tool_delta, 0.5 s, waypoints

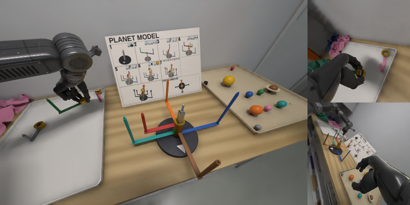R 487 107 113, -25 95 18, -78 -31 55, 42, tips 15 18 124, 24 75 125, 6 75 125, -10 40 66, -21 39 60. L -310 283 319, -1 100 0, 97 0 -25, 24, tips 15 -28 124, 24 -67 125, 6 -67 125, -10 -40 59, -21 -41 54. Base. Head 6 23. Camera 1117, -3 70 71, 100 4 0

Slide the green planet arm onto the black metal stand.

R500500500500500500499t500500500i500500500m500500500r500500501l500500500 L499512373500500512485t503476492i498514496m500511496r500499498l500499498 B500500500
